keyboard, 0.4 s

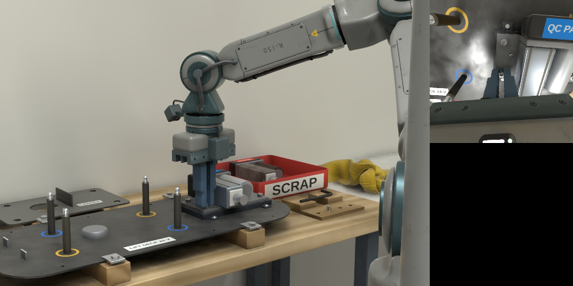R -19 326 1188, 0 100 0, 69 0 72, 8. Camera 1192, 0 19 98, 100 0 0

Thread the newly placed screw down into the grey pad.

> r1 e52 x8
